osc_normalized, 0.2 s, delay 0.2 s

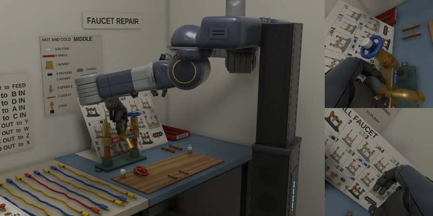R 490 -304 1092, 0 0 -100, 99 -13 0, 28, tips 15 25 124, 23 68 125, 6 68 125, -10 40 66, -21 39 59. L 542 -80 969, 0 0 -100, -32 95 0, 27, tips 15 -25 124, 24 -66 126, 6 -67 125, -10 -40 66, -21 -39 59. Base. Camera -394 1158 1380, 50 -84 -20, -86 -51 0

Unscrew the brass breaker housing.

[0.000, 0.000, 0.000, 0.000, 0.000, 0.000, 0.42, 0.000, 0.000, 0.000, 0.000, 0.000, 0.000, 0.000, 0.000, 0.000, 0.000, 0.000, 0.000, 0.000, 0.000, 0.000, -0.003, -0.004, 0.000, 0.000, 0.004, 0.206, 0.85, 0.007, -0.051, -0.033, -0.001, 0.026, -0.013, 0.000, 0.022, -0.018, 0.000, 0.000, -0.016, 0.003, 0.000, -0.009, 0.000, 0.000, 0.000]
